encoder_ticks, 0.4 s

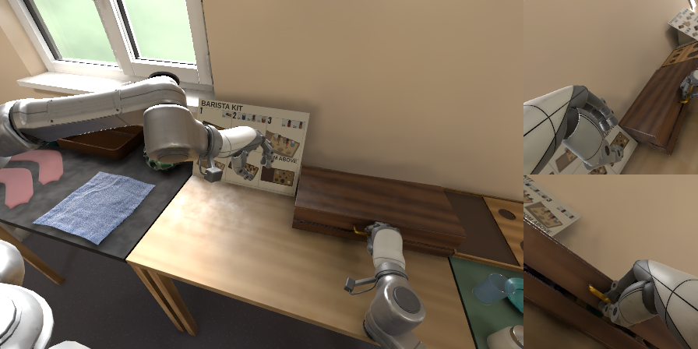R joints 8 31 -45 109 -51 -50 82, 599 -158 64, 71 2 -71, 71 1 71, 0, tips 19 51 132, 27 54 135, 6 47 130, -11 47 60. L joints 56 77 -45 129 -122 50 -135, 542 161 277, 30 -18 -94, -80 48 -35, 33, tips 15 -26 134, 26 -75 136, 7 -75 135, -11 -43 72. Torso joints 733. Base. Head 17 41. Camera 132 25 640, 72 22 -66, 29 -96 0
2140,2405,1531,3291,1463,1479,2985,0,19,51,132,27,54,135,6,47,130,-11,47,60,2690,2926,1538,3521,656,2622,514,33,15,-26,134,26,-75,136,7,-75,135,-11,-43,72,733,0,0,2048,2243,2518

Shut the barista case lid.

2145,2399,1533,3277,1464,1482,2987,0,20,59,128,25,49,133,6,45,129,-11,47,60,2690,2925,1537,3518,657,2621,512,33,15,-26,134,26,-75,135,7,-75,135,-11,-43,71,733,0,0,2048,2243,2518
